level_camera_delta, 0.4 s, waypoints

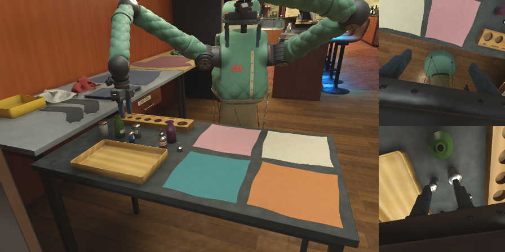R -301 393 1052, -1 100 1, 37 -1 93, 42. L 207 122 1061, 0 100 0, -93 0 37, 110. Base. Camera 525, -2 41 91, 100 5 0

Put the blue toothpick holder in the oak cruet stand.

R517525457499499499500 L500500500 B500500500
